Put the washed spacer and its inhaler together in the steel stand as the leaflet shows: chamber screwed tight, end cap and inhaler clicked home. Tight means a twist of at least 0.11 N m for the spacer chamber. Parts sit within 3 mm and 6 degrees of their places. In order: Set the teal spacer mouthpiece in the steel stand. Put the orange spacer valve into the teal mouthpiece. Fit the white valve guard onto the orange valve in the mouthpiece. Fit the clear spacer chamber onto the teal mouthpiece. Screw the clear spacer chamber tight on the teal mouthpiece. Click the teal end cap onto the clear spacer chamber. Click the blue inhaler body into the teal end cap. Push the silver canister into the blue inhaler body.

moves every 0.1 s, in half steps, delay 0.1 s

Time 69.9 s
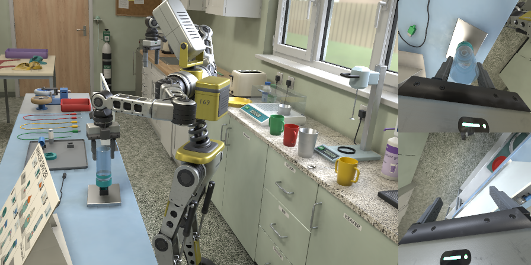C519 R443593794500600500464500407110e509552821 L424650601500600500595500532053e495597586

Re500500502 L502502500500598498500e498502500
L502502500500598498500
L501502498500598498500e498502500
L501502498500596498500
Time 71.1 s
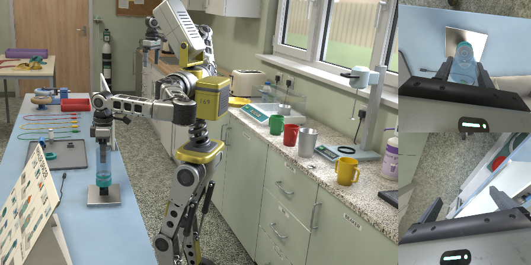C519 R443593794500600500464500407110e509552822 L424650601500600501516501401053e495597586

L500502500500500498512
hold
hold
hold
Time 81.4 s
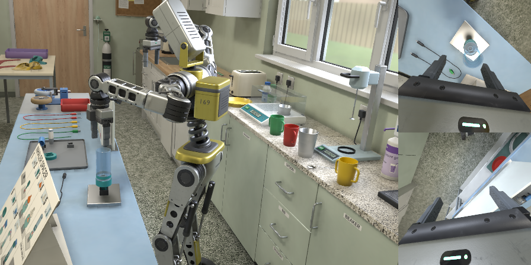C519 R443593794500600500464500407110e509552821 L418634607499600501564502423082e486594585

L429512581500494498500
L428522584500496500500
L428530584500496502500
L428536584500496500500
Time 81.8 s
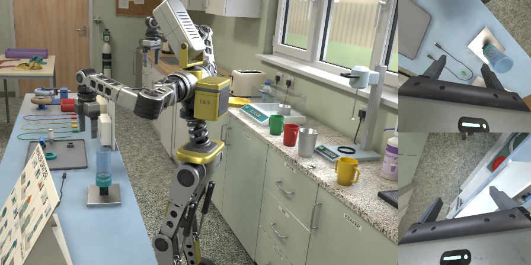C519 R443593794500600500464500407110e509552821 L403635625500600501567501426082e462593585

L428542584500496500500
L426546584500496502500
L426546582500496502500
L428548582500496500500e412522561
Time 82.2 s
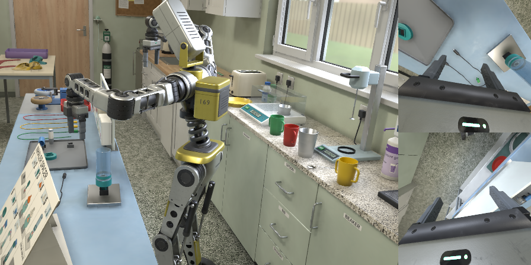C519 R443593794500600500464500407110e509552821 L386644643500600501569501428082e438597593

L427550580500496500500
L423550579499496502500
L424554576
L424554575500496502500
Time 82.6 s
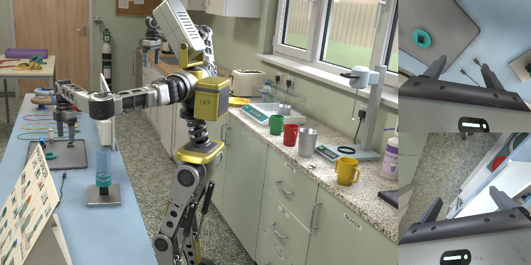C519 R443593794500600500464500407110e509553821 L370655661501600500572500430082e419603609

L423554573
L426552568500496502500
L431548560
L442538547500498502500
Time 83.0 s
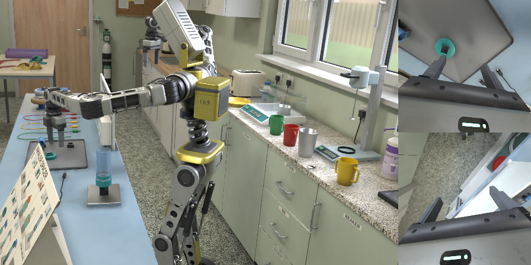C519 R443593794500600500464500407110e509553821 L353667678501600500574500433082e407609629

L457528533
L473516517
L485506508
hold
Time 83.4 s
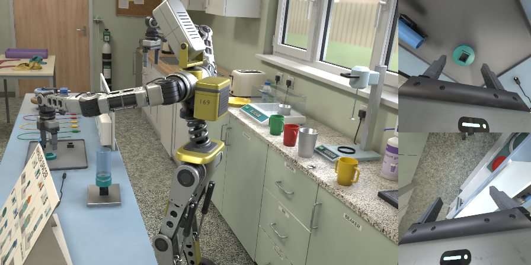C519 R443593794500600500464500407110e509553821 L344674686501600500575500433082e403612645

hold
L500500498
hold
hold
L501508498
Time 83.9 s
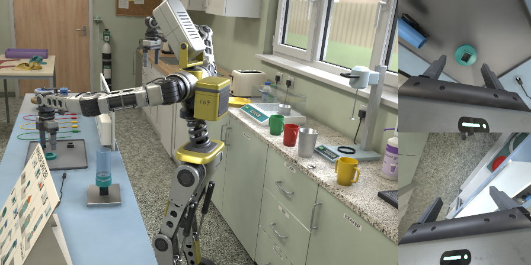C519 R443593794500600500464500407110e509553821 L343674686500600500574500433082e403612646

L501516498
L501528498
L502536500498500500500
L502540500
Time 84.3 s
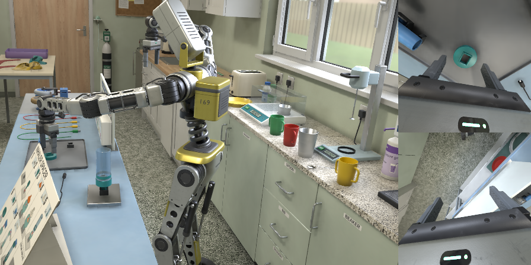C519 R443593794500600500464500407110e509553821 L343679686500600500575500433082e403613646

L501536498
L500526498
L500518500
hold
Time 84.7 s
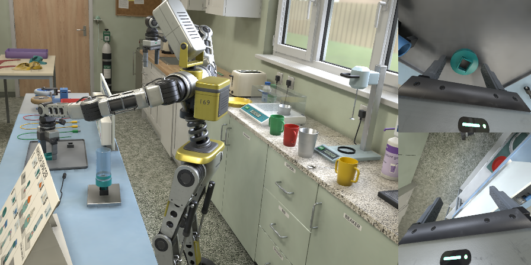C519 R443593794500600500464500407110e509553821 L344686685500600500575500433082e403616648

L500502500
L500500500500500500467
hold
hold
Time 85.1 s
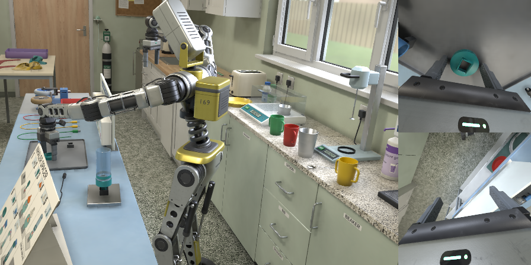C519 R443593794500600500464500407110e509553821 L344687685500600500574500433062e404617648

hold
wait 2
L500490500
L500478500
L498466500
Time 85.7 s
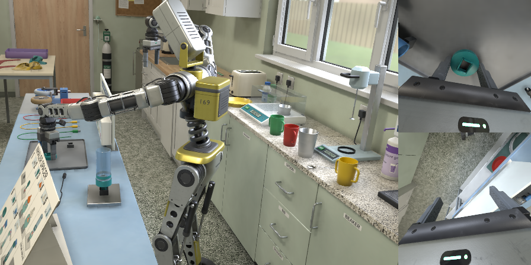C519 R443593794500600500464500407110e509553821 L344686685500600499574500433060e404617648

L498460500
L500464500
L500476500
L502488500
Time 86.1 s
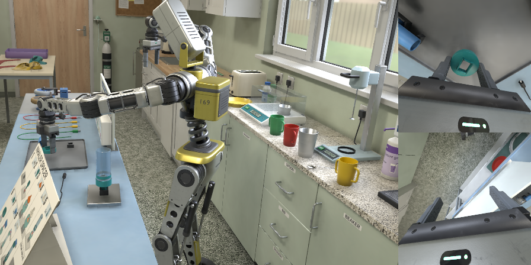C519 R443593794500600500464500407110e509553821 L343678686500600500574500433060e403613646

L500496500
hold
hold
B499500500
B490500500
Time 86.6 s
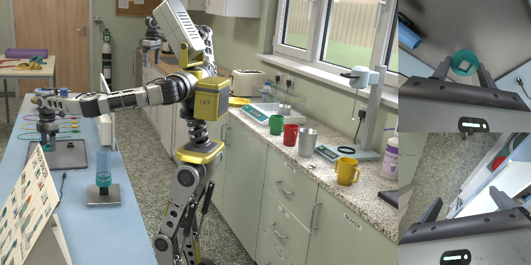C519 R443593794500600500464500407110e509553821 L344676685500600499575500433060e403612645

B477500500
B467500500
B468500500
B479500500
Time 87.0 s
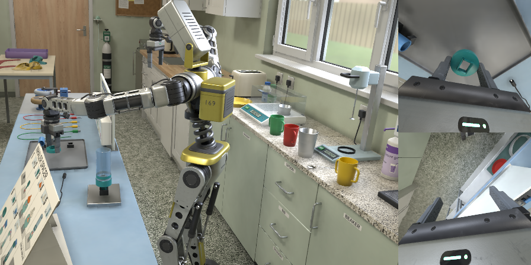C519 R451593791500600500464500407110e517553818 L352676682500600499574500433060e411612642

hold
hold
hold
hold
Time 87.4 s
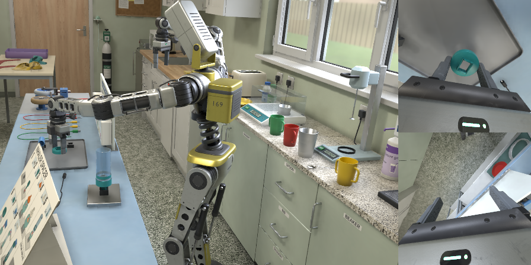C519 R456593789500600500464500407110e522553816 L357677680500600499575500433060e416612640

hold
hold
hold
L507494488
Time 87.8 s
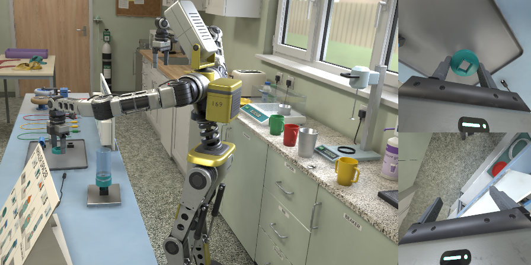C519 R456593789500600500464500407110e521553816 L356676681500600500574500433060e416612640

L518488475500502500500
L532478453500504500500
L545466433500506500500
L556456418501506498500
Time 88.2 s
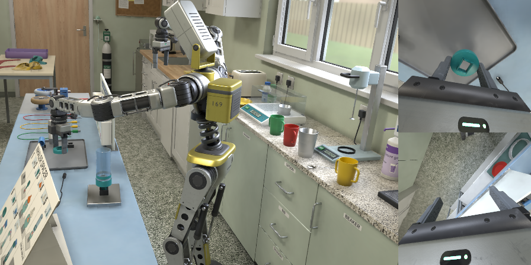C519 R456593789500600500464500407110e521553816 L360674675499600499573500432060e418611631

L563448412501506498500
L563442412500508498500
L561438413500508498500
L561436413500506498500
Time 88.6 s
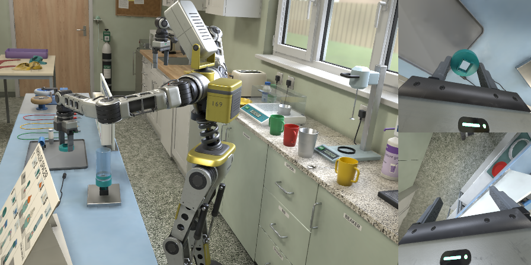C519 R456593789500600500464500407110e521553816 L374663656499600500570500428060e428606609

L563436414500506498500
L563436414500508498500
L561434415500508498500
L561438415500508498500
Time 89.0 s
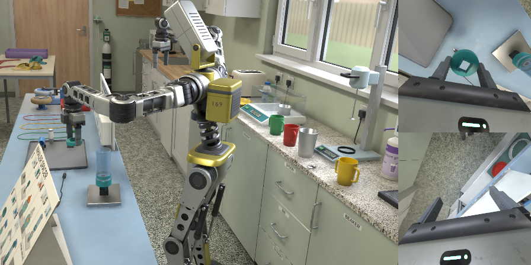C519 R456593789500600500464500407110e521553816 L388648637499600500566500425060e444599593

L561442415500508498500
L561450415500508500500
L563460412500510500500
L563476414500512498500e588494474
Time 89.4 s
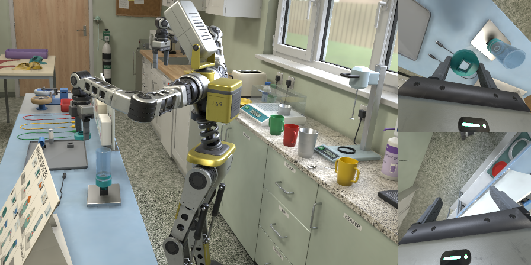C519 R456593789500600500464500407110e521553816 L401636619499600500561500421060e463595583

L560492419500510498500
L548508435500508498500
L535516450500506498500
L519514470500504500500
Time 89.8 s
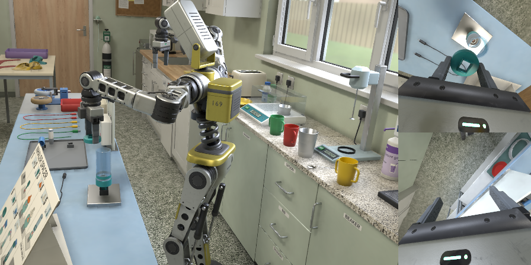C519 R456593789500600500464500407110e521552817 L415633601500600500555500416060e481593579

L509508485
hold
hold
hold
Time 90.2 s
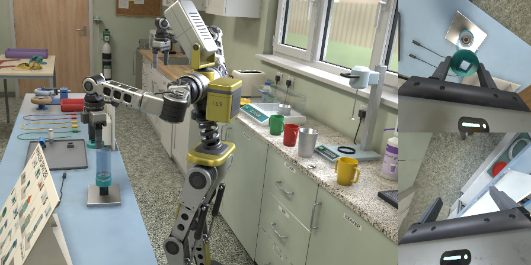C519 R456593789500600500464500407110e522552817 L417635597500600500553500415060e486593579

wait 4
L507502504500502500500
L515504509500506500500
L522506513500508500500
L527508516500510500500
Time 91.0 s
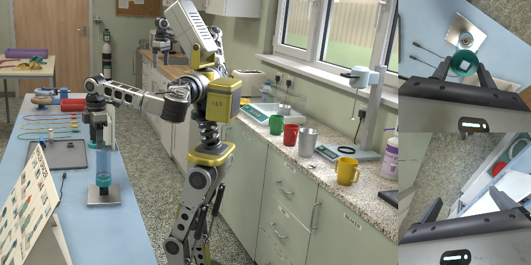C519 R456593789500600500464500407110e522552817 L419636598500600500552500414060e487593579

L522514515502510500500
L513522509502506500500
L505524505
L502524500
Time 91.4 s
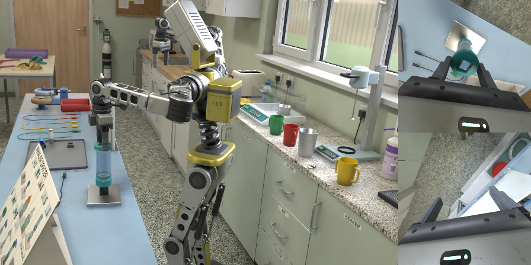C519 R456593789500600500464500407110e522552817 L423639601500600500546500411060e491592579

L502520500
L500518500
L500518500
L500524500
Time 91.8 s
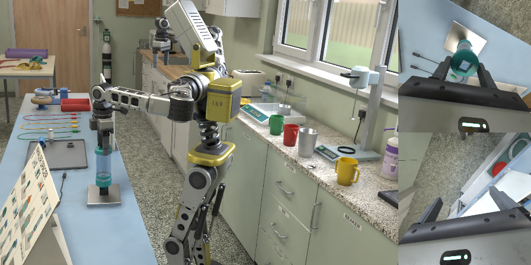C519 R456593789500600500464500407110e521552817 L424643601500600500546500411060e492592579

L500524500
L500526498
L500526498
hold
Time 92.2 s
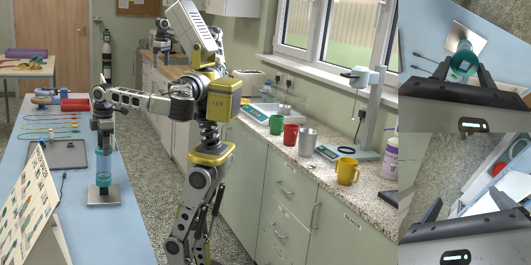C519 R457593790500600500464500407110e522552817 L424643601499600500546501411060e492592579

hold
L500520500
L500512500
L500506500
L502498500500500498518
hold
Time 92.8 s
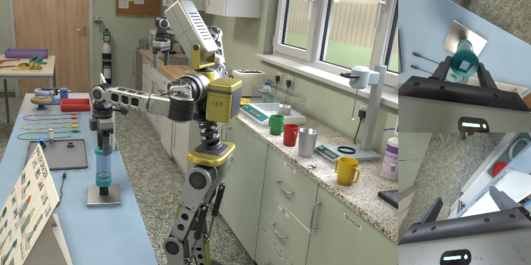C519 R456593789500600500464500407110e522552817 L423643601500600500546501411060e492592579

hold
hold
L498498500
L498490500e498510499
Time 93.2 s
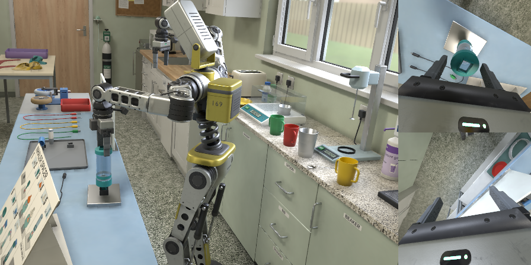C519 R456593789500600500464500407110e522552817 L424643601500600500546500411078e492592579

L500482500e498506500
L496468501e494500500
L490456502500496500500e484500500
L472460505500484500500e465502498
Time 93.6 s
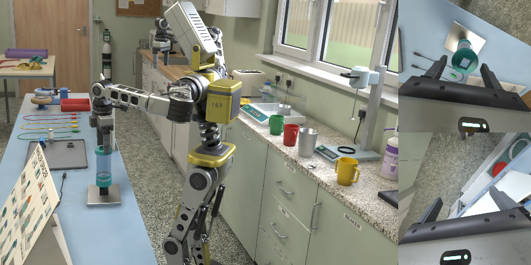C519 R456593789500600500464500407110e521553816 L423638602500600500546500411078e491593579

L457478509500474500474
L443502512500468500500
L444522514500464498500
L457524511498470500500
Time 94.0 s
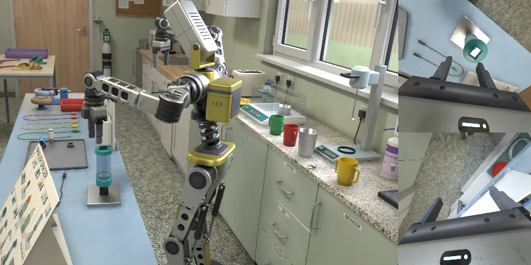C519 R456593789500600500464500407110e521552817 L415633603500600500561500421052e481593579

L475522506498482500500
L489512505500492502500
hold
hold
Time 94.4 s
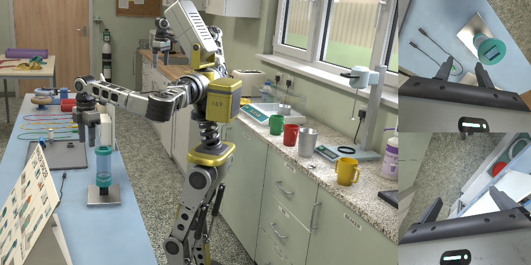C519 R456593789500600500464500407110e522552817 L408638605500600500573500431052e475593580

L500500500500500500500 B501500499
B506500490
B516500474
R499502502 L497500503 B526499457
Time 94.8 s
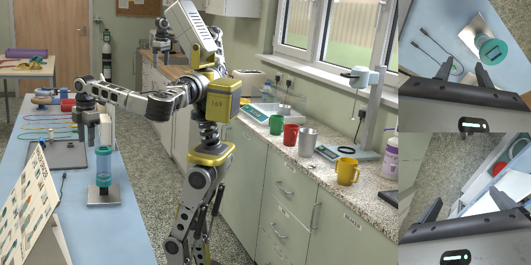C519 R457593790500600500463500407110e522552817 L406638606500600500572500431052e473593581

B533498445
R499502504 L497500505 B536498440
B536498440
B532498447
